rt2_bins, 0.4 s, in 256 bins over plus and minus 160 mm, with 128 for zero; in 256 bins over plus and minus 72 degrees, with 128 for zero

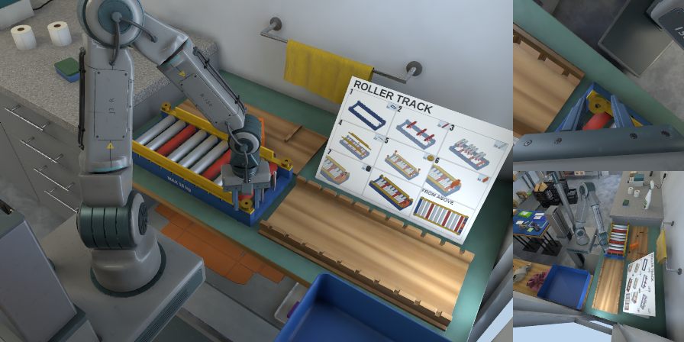R 348 -119 78, 0 -1 -100, -67 74 -1, 40. Base. Camera -247 -539 912, 59 39 -70, 56 -83 1

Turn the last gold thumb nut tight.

0 128 127 128 128 128 218 163 128 128 128
